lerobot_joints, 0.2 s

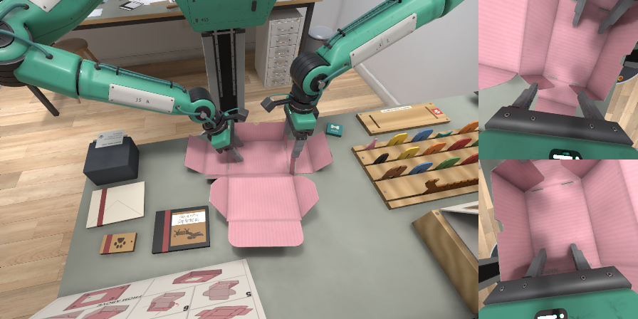R joints 80 33 -120 117 54 -37 20, 438 -34 17, 10 45 -89, 98 -20 0, 50. L joints 95 32 -120 115 78 -60 -9, 490 109 87, 6 -5 -100, -99 8 -7, 83. Torso joints 703. Base. Camera 881 -108 579, -59 10 -80, 19 98 -2
{"right_j1.pos": 80.4, "right_j2.pos": 33.3, "right_j3.pos": -119.9, "right_j4.pos": 116.6, "right_j5.pos": 54.3, "right_j6.pos": -36.9, "right_j7.pos": 19.9, "right_grip.pos": 45, "left_j1.pos": 94.9, "left_j2.pos": 31.8, "left_j3.pos": -119.9, "left_j4.pos": 114.7, "left_j5.pos": 78.1, "left_j6.pos": -60.0, "left_j7.pos": -9.4, "left_grip.pos": 75, "t1.pos": 702.6, "forward.pos": 0.0, "left.pos": 0.0, "turn_left.pos": 0.0}

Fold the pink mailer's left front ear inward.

{"right_j1.pos": 79.3, "right_j2.pos": 32.6, "right_j3.pos": -120.3, "right_j4.pos": 115.5, "right_j5.pos": 53.2, "right_j6.pos": -37.1, "right_j7.pos": 20.1, "right_grip.pos": 46, "left_j1.pos": 94.3, "left_j2.pos": 32.0, "left_j3.pos": -120.5, "left_j4.pos": 115.2, "left_j5.pos": 76.5, "left_j6.pos": -59.2, "left_j7.pos": -10.3, "left_grip.pos": 64, "t1.pos": 700.8, "forward.pos": -0.1, "left.pos": 0.0, "turn_left.pos": 0.0}
